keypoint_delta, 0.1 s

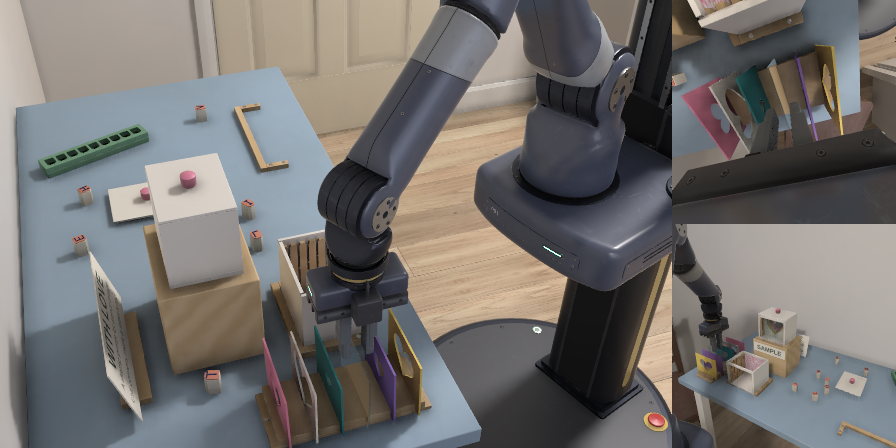R 19 756 707, 0 100 0, 95 0 30, 18. Camera 862, 0 62 78, 100 1 0

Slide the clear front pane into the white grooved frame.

R500509500499499500499500500
